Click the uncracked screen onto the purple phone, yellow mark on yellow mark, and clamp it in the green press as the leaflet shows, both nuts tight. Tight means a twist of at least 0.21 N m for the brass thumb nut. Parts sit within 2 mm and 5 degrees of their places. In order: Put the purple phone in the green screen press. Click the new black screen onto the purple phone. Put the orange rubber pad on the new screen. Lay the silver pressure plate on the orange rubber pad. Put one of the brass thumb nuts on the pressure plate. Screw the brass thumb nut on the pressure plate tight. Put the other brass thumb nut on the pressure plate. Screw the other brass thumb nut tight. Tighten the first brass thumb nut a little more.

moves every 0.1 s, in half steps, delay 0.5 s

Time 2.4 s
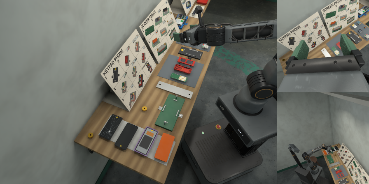C552 R551657456451545574583500556094e660627410

hold
B501500503
B502500512
B505500526
R499500498 B508500540
B510500551
B512501560
B513501569
R499500498 B515501574
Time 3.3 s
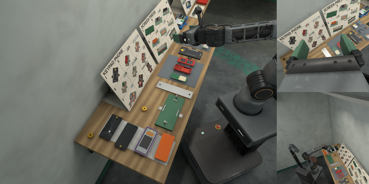C552 R549657452448545573581500558094e659627410

B516501578
B516501580
B516501581
R502498499 B516501578
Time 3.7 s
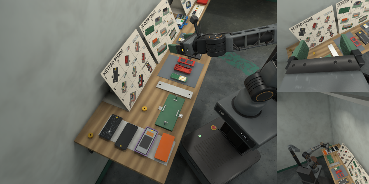C552 R541657430437545563570500571094e656627407

B515501573
R500500500 B513501566
B511501557
B509501546
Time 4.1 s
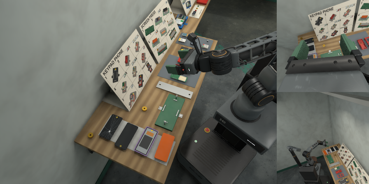C552 R535657399424545547552500585094e652627403

B507501534
R499500503 B505500521
hold
R499500503 B503500494
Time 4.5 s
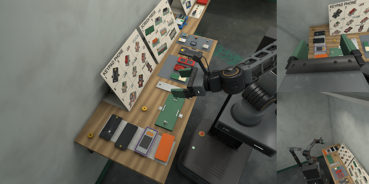C552 R536657372416545531535499594094e650627399

B508500479
B515500462
R497502499 B520499448
B524499437
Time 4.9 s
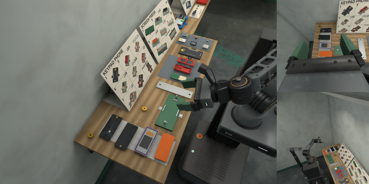C552 R537657362414545525528499596094e649627397

R499500503 B528498430
B530498425
R497500499 B531498423
B530498425
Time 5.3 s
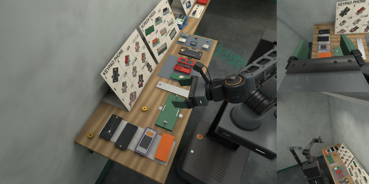C552 R531657368417545533537499593094e646627392

B528498430
B524498438
B520499451
B515499465
